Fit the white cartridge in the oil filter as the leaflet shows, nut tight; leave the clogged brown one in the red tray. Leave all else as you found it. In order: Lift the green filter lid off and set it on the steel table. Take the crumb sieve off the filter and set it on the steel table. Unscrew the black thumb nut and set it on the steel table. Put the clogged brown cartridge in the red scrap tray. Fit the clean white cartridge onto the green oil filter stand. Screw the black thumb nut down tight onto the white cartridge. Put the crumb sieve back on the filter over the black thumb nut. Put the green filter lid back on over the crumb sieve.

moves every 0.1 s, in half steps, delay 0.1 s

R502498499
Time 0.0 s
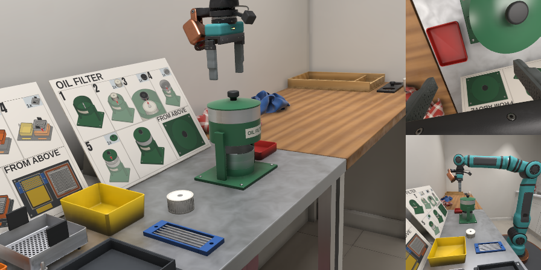C516 R512544535500600500442500419110

E503490
E509466
E519432
E528400
E534378
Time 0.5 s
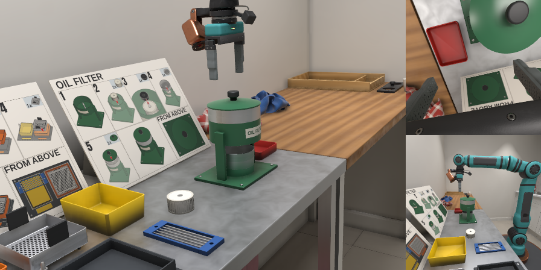C516 R512544536500600500442500419110

E536373
E532385
E524414
hold
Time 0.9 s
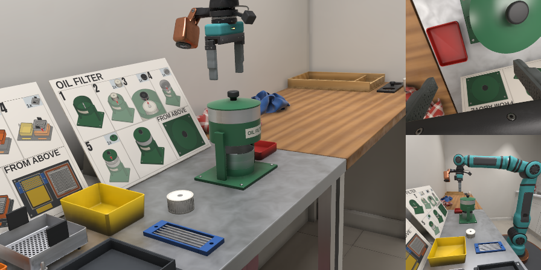C516 R512544536500600500442500419110

hold
hold
hold
hold
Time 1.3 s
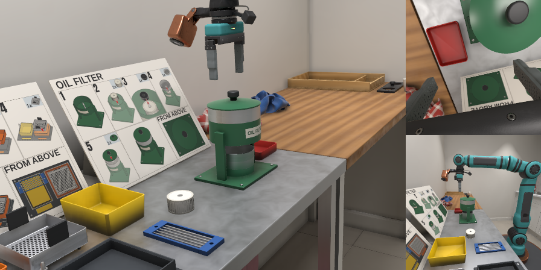C516 R512544536500600500442500419110

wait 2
E496505
E478526
E451558
E423591
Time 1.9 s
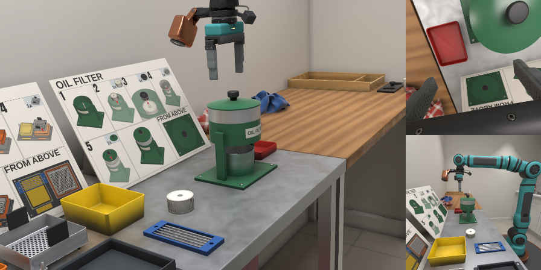C516 R512544536500600500442500419110

E405613
E402616
E417599
E445565
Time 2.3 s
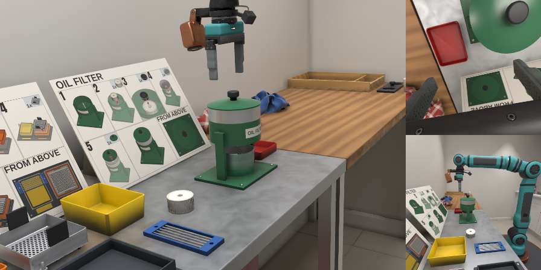C516 R512544536500600500442500419110

hold
hold
hold
hold
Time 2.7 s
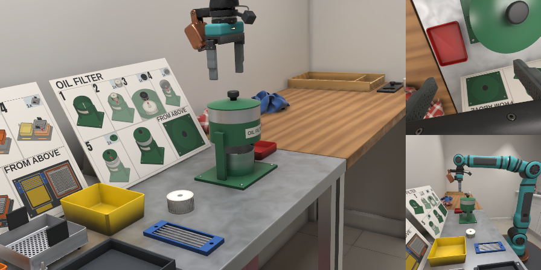C516 R512544536500600500442500419110

hold
hold
R503480493500500500465
R504462485
R507446465
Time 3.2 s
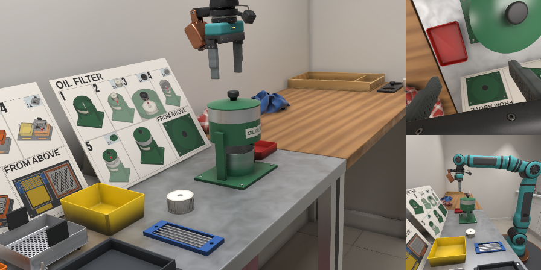C516 R513542535500600500442500419076

R511442443
R515452415
R518466398
R518482398
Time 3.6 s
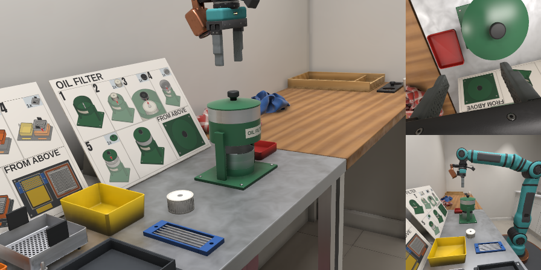C516 R515533521500600500442500419075

R517492414
R513496439
R508498460
R505498479
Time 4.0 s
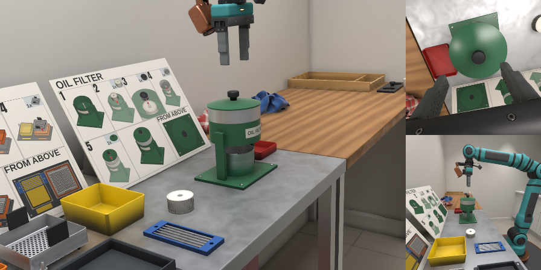C516 R517533511500600500442500419075

hold
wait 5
R502496496
hold
hold
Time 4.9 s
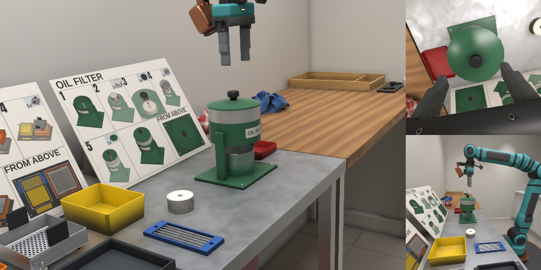C516 R517533510500600500442500419075

hold
hold
R494508502
R488522504
R488548504
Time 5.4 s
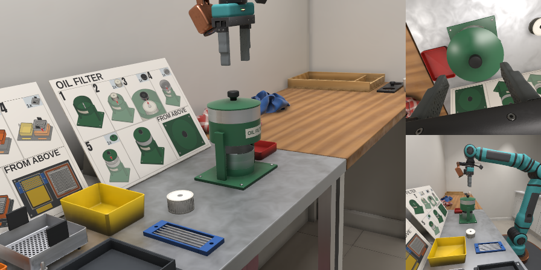C516 R516534511500600500442500419075

R492568503
R497572500
R500564500
R502550499
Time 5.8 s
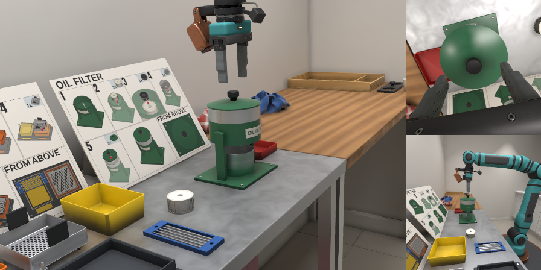C516 R515545511500600500442500419075

R502542499
R502534499
R502524499
R502514499
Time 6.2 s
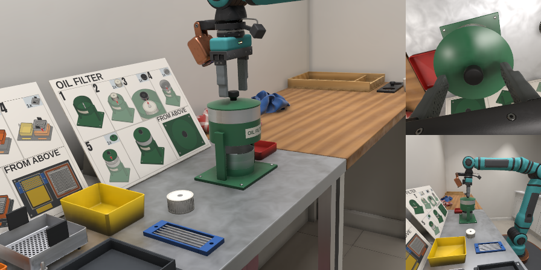C516 R515552511500600500442500419075

hold
hold
R500498497500500500460
R502498499500500500460
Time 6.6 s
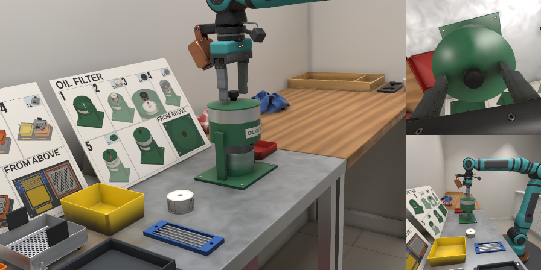C516 R515553511500600500442500419065

R502498499500500500460
R502498499501500502460
R502498499501500502473
hold
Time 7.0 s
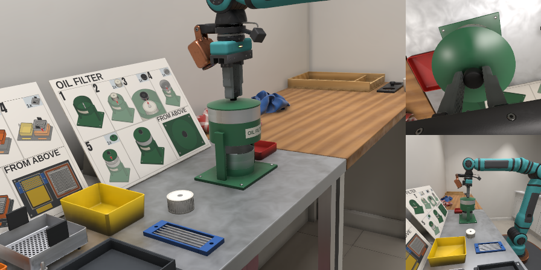C516 R515553511500600500442500419027

R502498499500500500500
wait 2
R500482497
R500468493
R500458473
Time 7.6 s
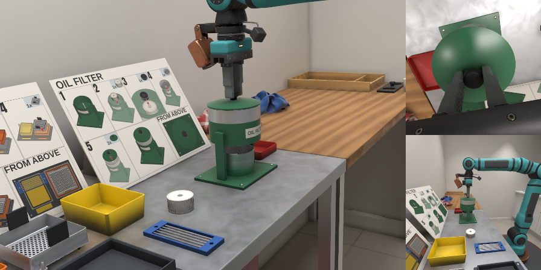C516 R515550511500600500442500419027

R500460446
R497468411
R495474383
R493484364
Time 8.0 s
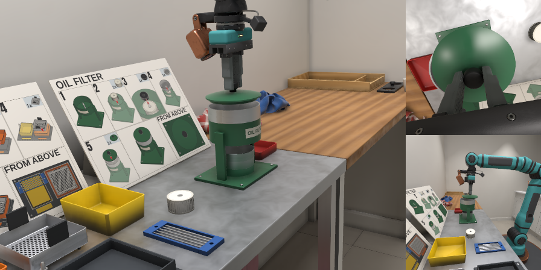C516 R514545499500600501442501419027

R494494359
R496512360
R495534366
R495562380
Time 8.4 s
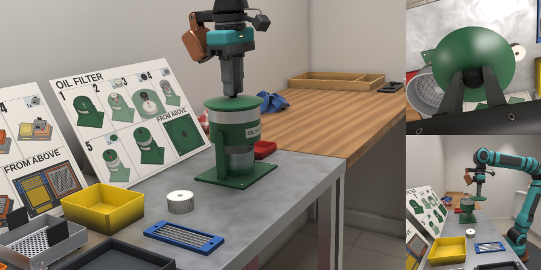C516 R513547476500600501442501419027

R496586395
R498608415
R498622432
R498632450
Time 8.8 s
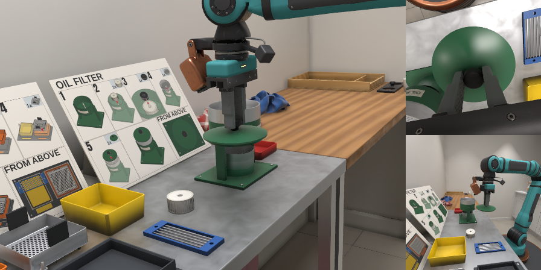C516 R512563461500600501442501419027

R500634463
R501628474
R504614485
R501586492
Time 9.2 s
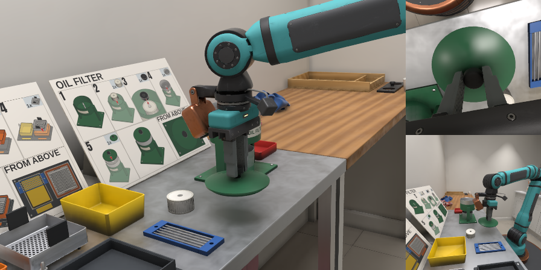C516 R512585456500600500442500419027

R502562496
R502538499
R502526499
R502514499
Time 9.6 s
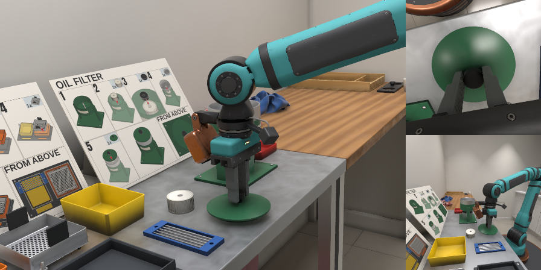C516 R512594455500600500442500419027

hold
hold
hold
R500498500500500500529
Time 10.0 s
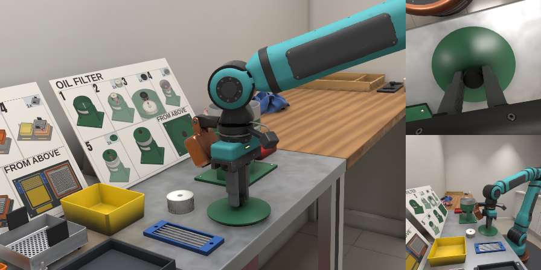C516 R512595455500600500442500419027

hold
hold
hold
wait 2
R503476500
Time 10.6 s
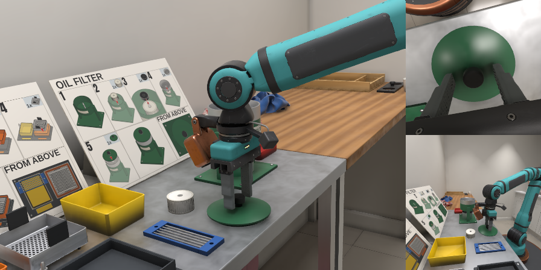C516 R512595455500600500442500419056

R503452500
R502418503
R504396509500500500476
R506378525
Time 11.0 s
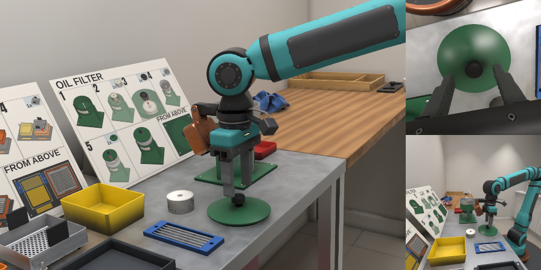C516 R512584456500600500442500419043

R510372545
R513374567
R516384584
R519398602
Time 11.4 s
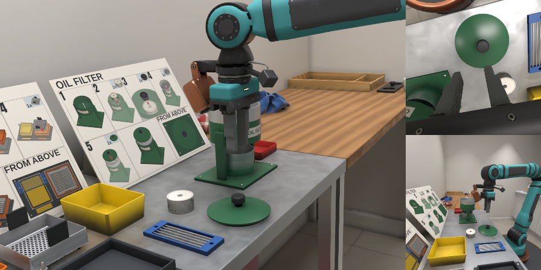C516 R513564465500600500442499419032

R523412614
R524428626
R527440633
R526456639
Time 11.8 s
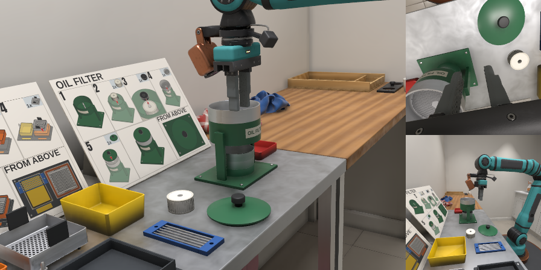C516 R517551485500600499442499419032

R527466643
R528480645
R527490643
R525506627
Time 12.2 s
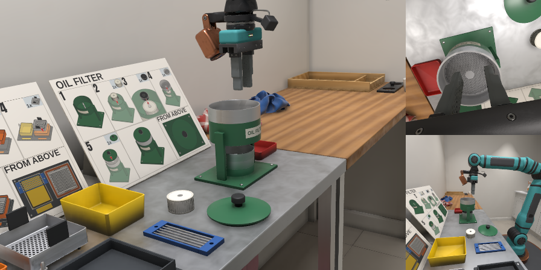C516 R521546509500600499442499419032

R522520605
R516526570
R510526537
R505516514
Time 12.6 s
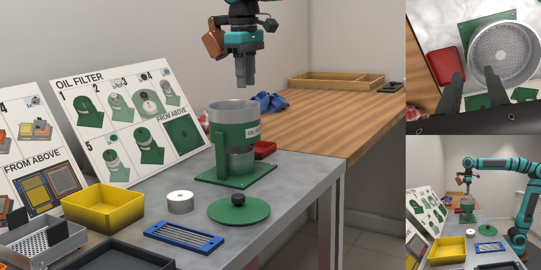C516 R523550523500600499442499419032

R502508503
hold
hold
hold
R500514500
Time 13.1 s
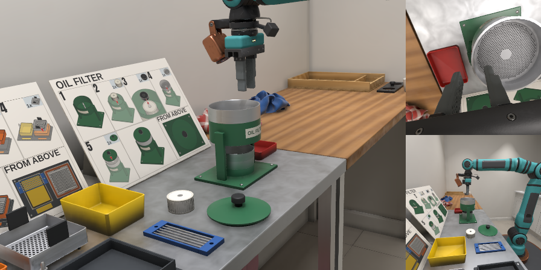C516 R524551523500600500442500419032

R500530500
R500546500
R502550499
R502544499
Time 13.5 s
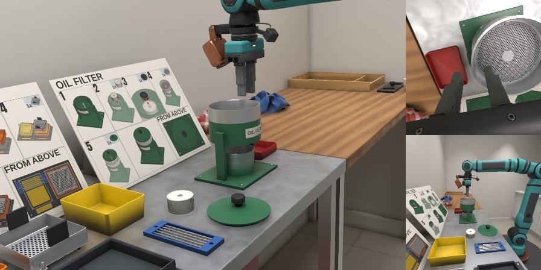C516 R523557524500600500442500419032

R502536499
hold
R500510497
hold
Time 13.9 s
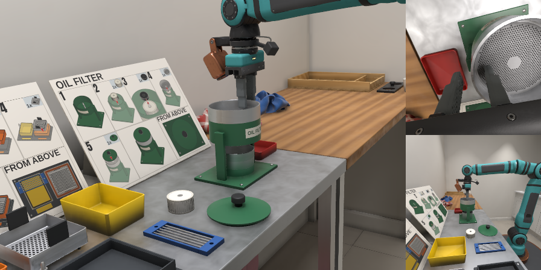C516 R523562524500600500442500419032

R500500497500500500468
R502498499
hold
hold
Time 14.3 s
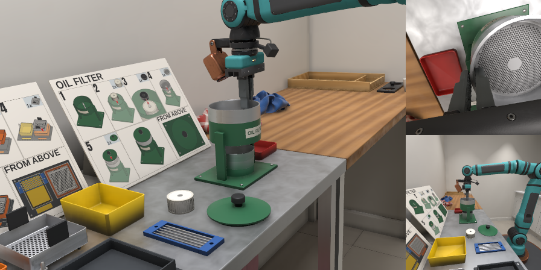C516 R523562523500600500442500419005

hold
hold
R502478499
R507460500
R526444506
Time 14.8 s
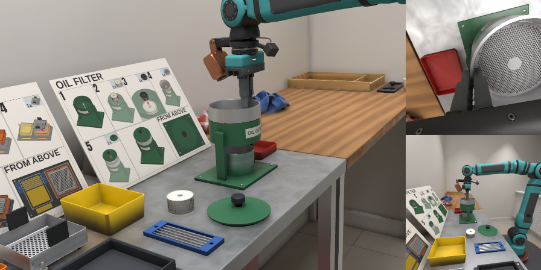C516 R523560524500600500442500419005

R552440514
R586448524
R612460533
R628480538
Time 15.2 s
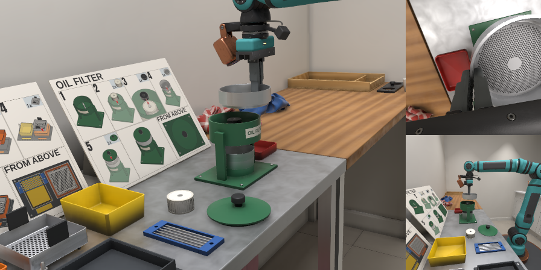C516 R538551528500600500442500419005

R631500539
R624530536
R614560531
R593590527
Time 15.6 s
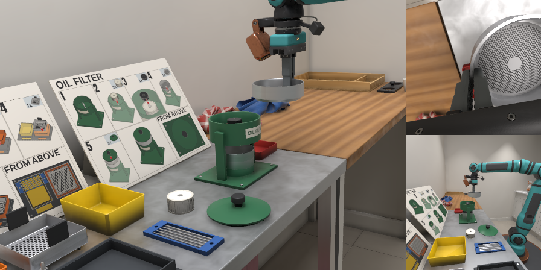C516 R558557534500600500442499419005

R577614521
R558630515
R543636511
R526634506
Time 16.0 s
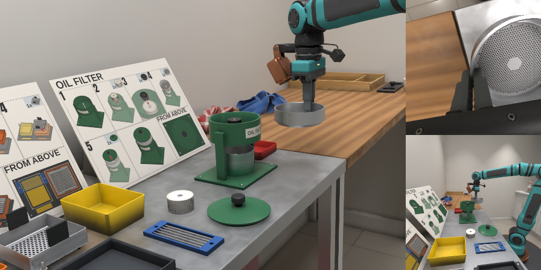C516 R566575537500600500442500419005

R517622503
R509596499
R506566498
R503540498
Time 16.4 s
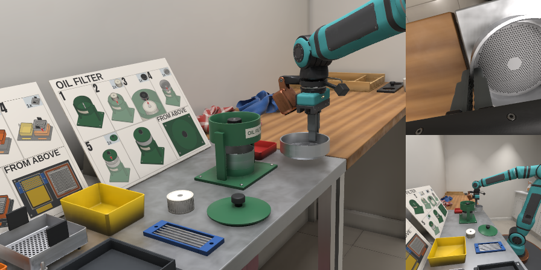C516 R568593538500600500442500419005

R502526499
R500514497
hold
hold
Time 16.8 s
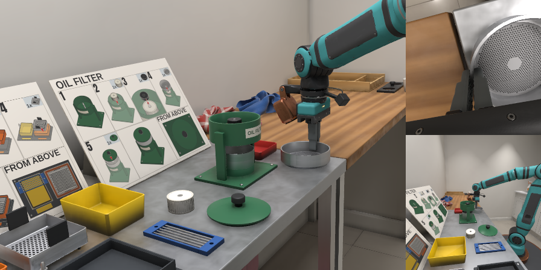C516 R569597537500600500442500419005

hold
R502498499501500502527
hold
hold
R500498497500500500500
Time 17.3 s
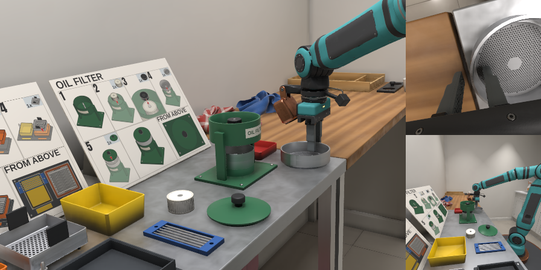C516 R569597538500600500442500419032

hold
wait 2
R500480500
R500458500
R498430497500504500500
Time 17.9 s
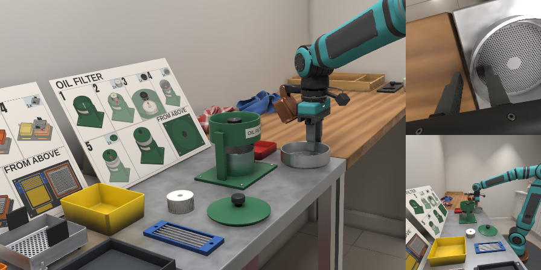C516 R568595538500600500442500419032

R495410494500510500522
R482392489500518500500
R470382483500524500500
R449382474500528500500
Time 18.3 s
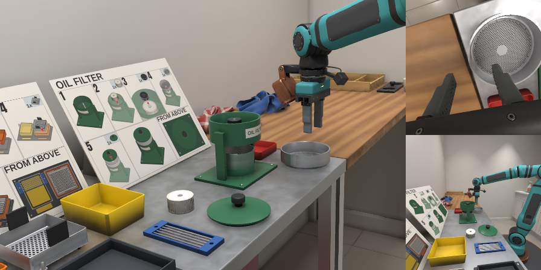C516 R566578536500600500435500424054

R435390467500530500500
R419404457500532500500
R408416451500532500500
R397432447499534501500
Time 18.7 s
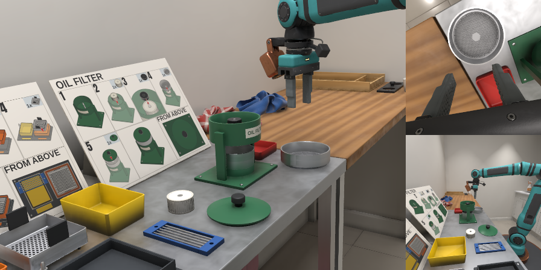C516 R554562530500600501422501437054

R391444444499534502500
R386460443499534502500
R384470440499532502500
R381482441499530502500
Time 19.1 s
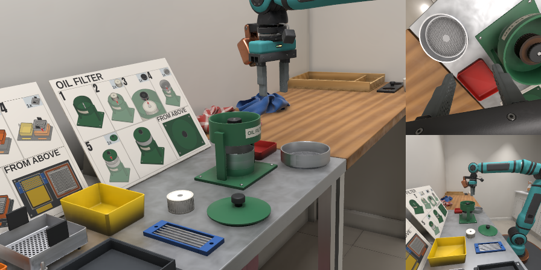C516 R535554521500600501412501453054

R383494442499528502500
R400510450499522502500
R422522460499518502500
R453528473499512502500
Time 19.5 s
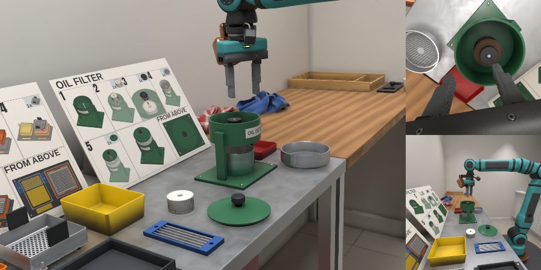C516 R518554513500600501406501466054

R474526484
hold
R497506497
hold
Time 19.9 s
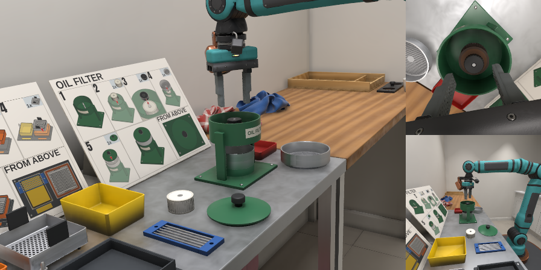C516 R515558511500600500405500469054

hold
hold
R503514499
R501530498
R501544498
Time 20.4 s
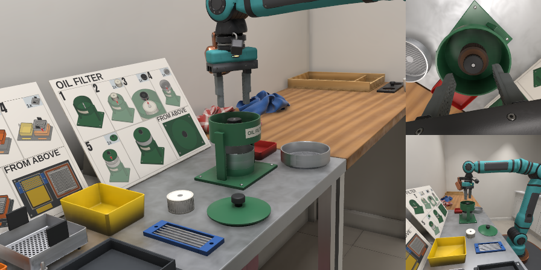C516 R514559511500600500405500469054

R501548498
R502544501
R503536499
R503522499500502500500
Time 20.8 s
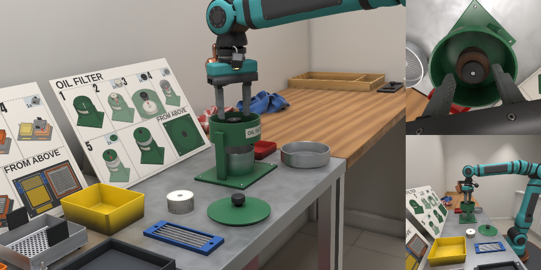C516 R514567511500600500405500469054

hold
hold
R501498498500500500460
R500498500500500500460
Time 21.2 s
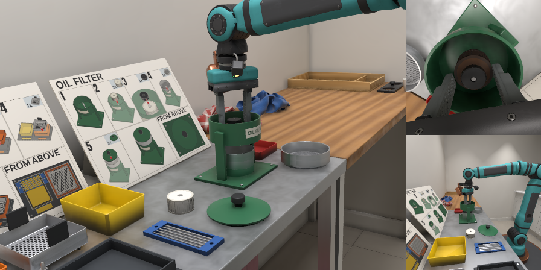C516 R515569511500600500405500469048

R500498500500500500460
R502498501500500500490
R500498500500500500490
R500498500500500500490
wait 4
R503498499500456500500
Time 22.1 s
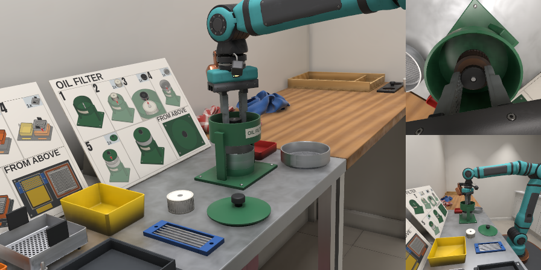C516 R514569511500600500405500469033

R503498499500414500500
R503498499500380500500
R503498499500372500500
R501498498500370500500
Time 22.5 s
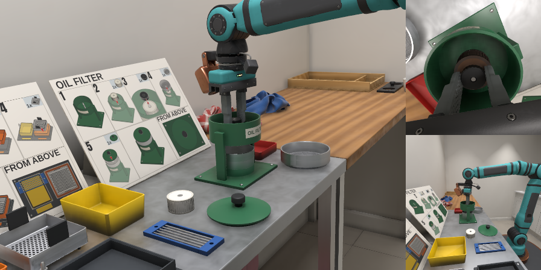C516 R515569511500600500436500423033

R502498499500368500500
R502498499500368500500
R502498499500368500500
R502498500500368500500
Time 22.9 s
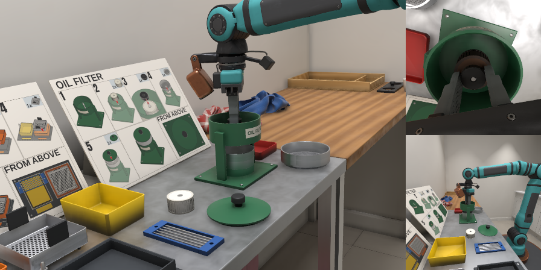C516 R515569511500600500516500401033

R500498498500368500500
R501498498500368500500
R501498498500368500500
R501498498500368500500
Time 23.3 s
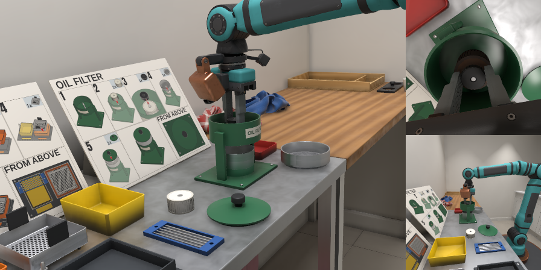C516 R515569511500600500574500432033

R501498499500368500500
R502498499500368500500
R501498497500368500500
R502498498500368500500
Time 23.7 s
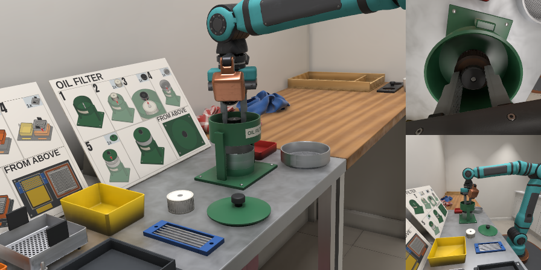C516 R514569511500600500600500502033

R502498498500376500500
R500498498500410500500
hold
hold
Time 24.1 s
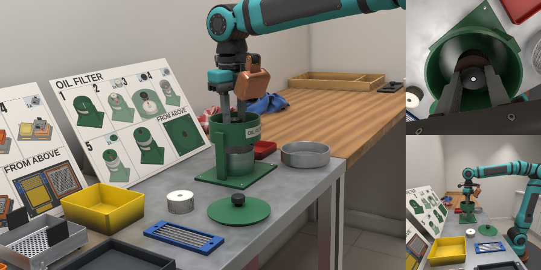C516 R514569511500600500583500556033

R501498498500496500500
hold
hold
R501498498500500500510
hold
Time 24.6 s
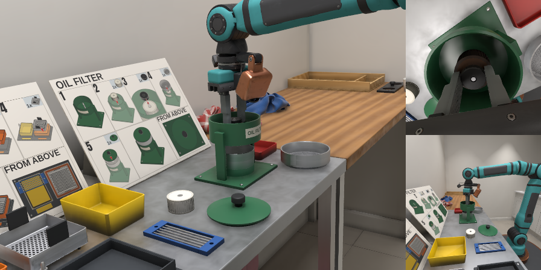C516 R514569511500600500582500557033

hold
hold
R501498498500524500500
R501498498500568500500
